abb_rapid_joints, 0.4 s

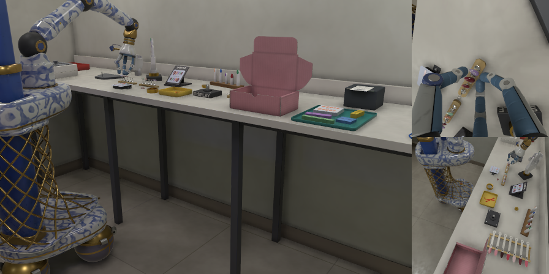R joints 18 51 -3 67 4 78 3, 553 -169 853, -24 12 -96, 87 -41 -27, 18, tips 0 -34 147, 7 4 147, -7 4 147. Torso joints 469. Base. Camera -1387 -1100 1153, 92 23 -30, 24 -97 -1
MoveAbsJ [18.5,50.9,-2.6,66.7,4.1,77.8,3.4], vmax, fine, tool0;
g_MoveTo 18.1;
Set_thumb [0.0,-34.4,146.7];
Set_index [7.3,3.8,147.0];
Set_middle [-7.5,4.2,147.0];
Set_torso [468.7];
Set_base [0.0,0.0,0.0];

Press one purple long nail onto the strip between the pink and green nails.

MoveAbsJ [18.5,50.9,-2.7,67.7,4.2,76.8,3.7], vmax, fine, tool0;
g_MoveTo 16.6;
Set_thumb [0.0,-33.4,146.7];
Set_index [6.9,4.0,146.4];
Set_middle [-6.7,4.0,146.7];
